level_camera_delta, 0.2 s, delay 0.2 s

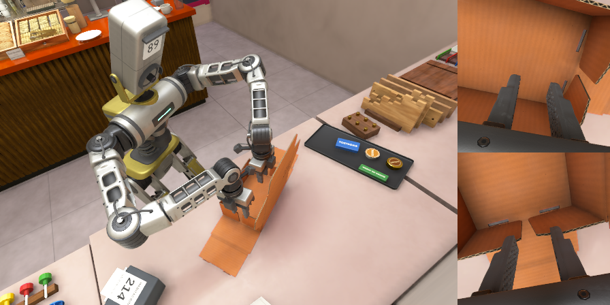R -47 741 432, 10 99 -4, 86 -11 -51, 37. L 41 742 577, 1 100 0, 50 0 87, 31. Base. Camera 829, -8 72 69, 99 12 0

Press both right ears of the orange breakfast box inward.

R498517500501500503501 L536474571500500501469
